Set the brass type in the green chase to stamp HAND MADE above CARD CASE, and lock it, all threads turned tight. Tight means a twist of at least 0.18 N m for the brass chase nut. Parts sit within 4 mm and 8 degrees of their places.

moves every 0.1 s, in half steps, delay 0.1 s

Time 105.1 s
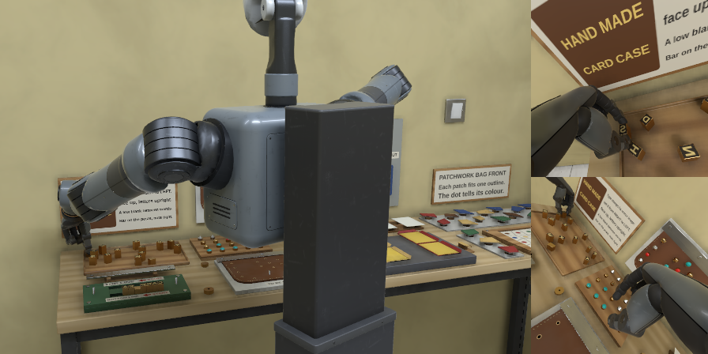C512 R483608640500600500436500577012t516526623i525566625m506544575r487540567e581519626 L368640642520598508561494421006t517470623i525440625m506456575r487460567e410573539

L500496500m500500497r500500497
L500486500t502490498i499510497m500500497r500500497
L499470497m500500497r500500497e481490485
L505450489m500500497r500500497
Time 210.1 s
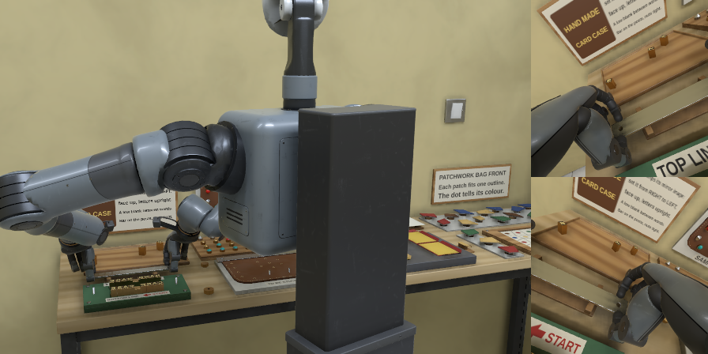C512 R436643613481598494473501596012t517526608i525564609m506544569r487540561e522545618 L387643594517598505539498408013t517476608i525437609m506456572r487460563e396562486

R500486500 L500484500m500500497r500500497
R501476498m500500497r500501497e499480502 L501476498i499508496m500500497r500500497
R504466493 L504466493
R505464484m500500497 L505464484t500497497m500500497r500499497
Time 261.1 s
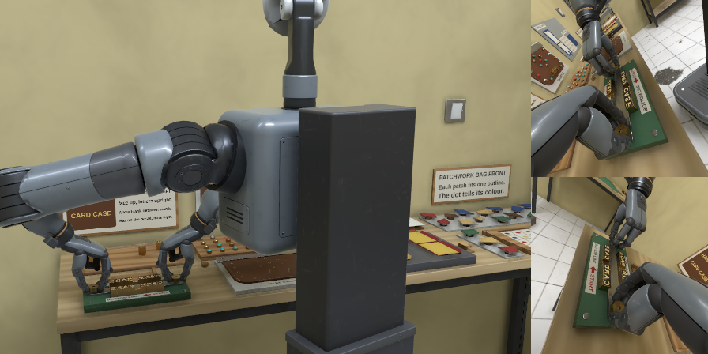C512 R444636583498600500405498530017t516530623i525563625m506564625r487542557e553588609 L397636567502600502407503463017t517472623i525439626m506439625r487458557e396561481

R498500499502618501500e439576417 L493498500499618502500e501520608
R497500501501618498500 L493498500498618503500e503502605
R498500503501614498500 L494498501498614503500
R498498503501600498500t504518495r500501499 L496498502498598503500
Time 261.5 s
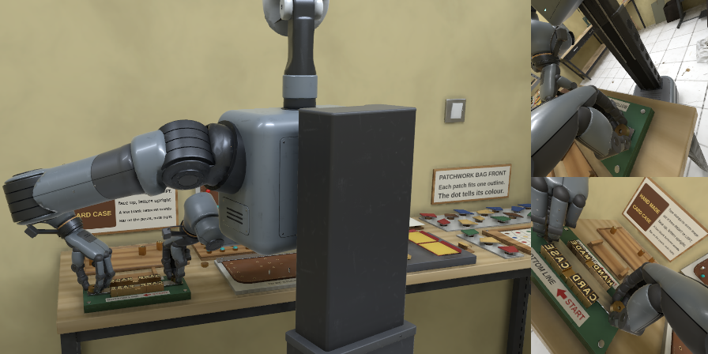C512 R444636584498600502460498592017t516529623i525562624m506563625r487542557e539601591 L397636567503600500411503546017t516472623i525439626m506439625r486457556e397563501

R499498502501578498500t503515496i499492497m500491496 L497498501498578503500t501485496i499512496m500509496e505492547
R501498503501552498500t501506499i500497499m500497499r500500501 L497498501499552502500t501494499i500504499m500503499
R501498503501528498500t499500500i500501500m500501500r500499501 L497498501499526502500t501500500i500499500m500499500
Rt500500499i500502500m500502500 L497498501499510502500t500501500i500498500m500499500
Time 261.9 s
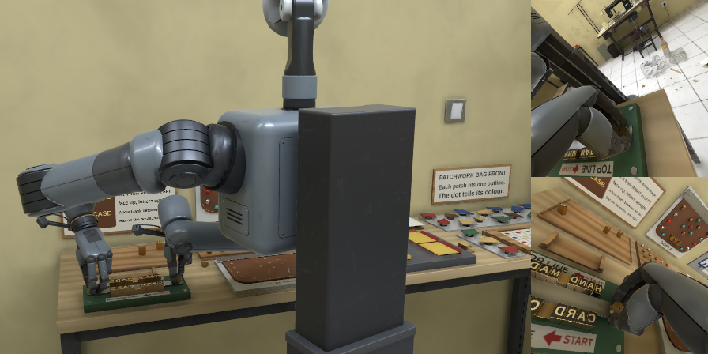C512 R444636584499600503500497600019t516527624i525562624m506563625r487542557e530604581 L397636567502600499436503577019t516474624i525438626m506438625r486457556e398562507

Rt500500499i500503500m500503500 Lt500501500i500498500m500498500
R500500500t500499499i500503500m500503500 Lt500502500i500498500m500498500
Rt500498500i500504500m500503500 L500500500t500504499i501495499m500495499r500501501
Lt500503500i501493499m500494499r500501505
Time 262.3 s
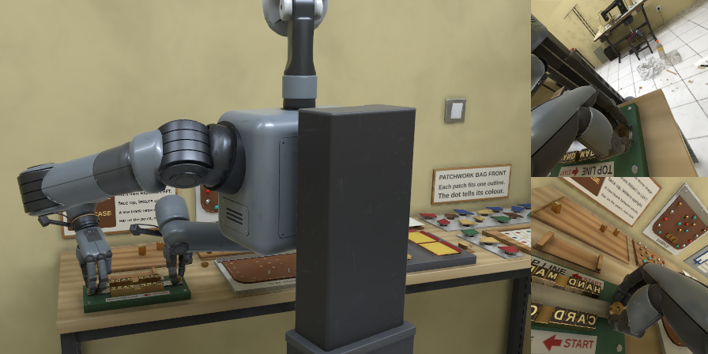C512 R444636584499600503501497600025t516525623i525566624m506567625r487542557e530604581 L397636567502600498437502578025t516476624i525435626m506434625r486457556e398562508

Lt501500500i500495499m500496499r500501505
R500500500500496500500t501500500i500501500m500501500r500499503 L500500500500498500500t500498500i500498500m500499500r500501505
R501498498500470500500r500499505e521494530 L500498500500470500500t500498500i500501500r500501505
R503496495500438500500t500501500i500501500r500499505 L499496502500438500500r500501505
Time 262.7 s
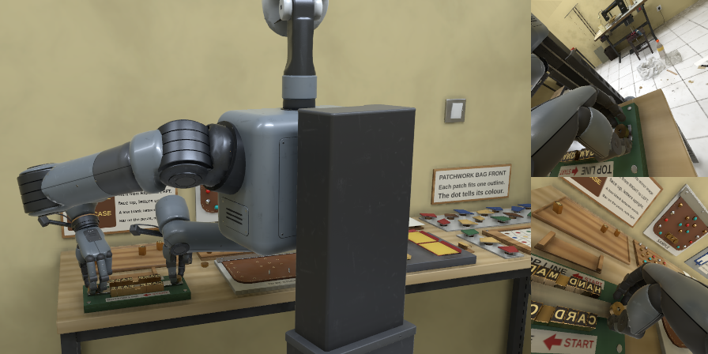C512 R443636584499600503492497600027t517524623i525568624m506568625r487541560e531603583 L397636567502600498431502572029t517476623i526431625m506431624r487459563e398562507

R503496495501410498500t500501500r500500506 L499494502501410498500e489492450
R505496496501394498500 L500494500501394498500r500501502
R506494499500386500500r500500503e583450590 L501494498501386498500
R504494498500384500500 L502494497503384499500
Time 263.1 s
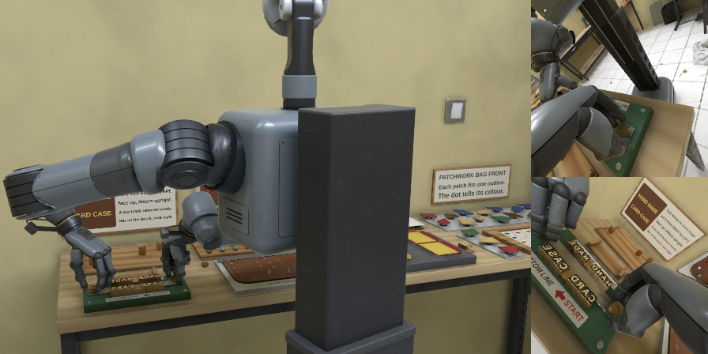C512 R444635584498600502427497569027t517525623i525568624m506568625r487541566e547597600 L397635567502600499400502506028t517475624i525431625m506431624r487460567e396561494

R504496501500384500500e559422581 L502496497503384499500e497462395
R504498501498386499500 L503498499501388498500
R502498504497396501500 L503500499501396498500
R499498504497406501500 L503502499503404499500
